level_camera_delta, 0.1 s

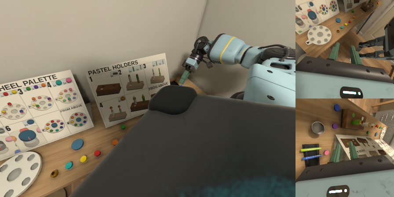R 193 403 524, -45 78 -43, -47 -62 -63, 25. L -448 299 -124, 39 63 67, 87 -2 -49, 34. Base. Head -54 46. Camera 548, 0 72 70, 100 0 0

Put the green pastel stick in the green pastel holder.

R514505517513487502500 L500500500 B500500500
